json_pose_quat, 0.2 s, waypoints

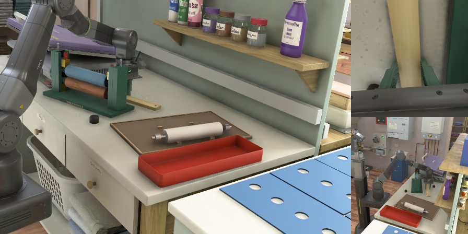R 639 128 12, 0 0 -100, -98 -17 0, 39. Camera -444 -1162 570, 69 64 -35, 70 -71 7
{"arm": {"position": [0.639, 0.128, 0.012], "rotation": [0.001, 0.766, -0.643, 0.001], "gripper": 0.039}}

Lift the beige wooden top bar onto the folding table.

{"arm": {"gripper": 0.060}}
